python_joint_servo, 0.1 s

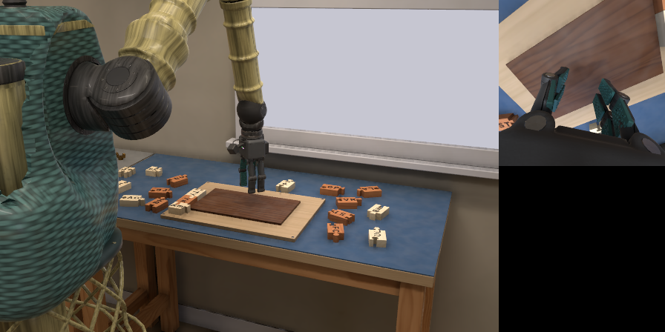R joints 130 3 -5 116 7 -15 37, 639 -281 86, 0 0 -100, 77 64 0, 55. Torso joints 717. Base. Camera -841 -752 678, 90 29 -33, 30 -95 -1
arm.servo_j([2.277, 0.057, -0.085, 2.029, 0.129, -0.254, 0.653])
arm.gripper.move(0.055)
torso.move(0.717)
base.move(0.000, 0.000, 0.000)

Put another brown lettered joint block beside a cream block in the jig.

arm.servo_j([2.273, 0.111, -0.171, 2.009, 0.209, -0.270, 0.735])
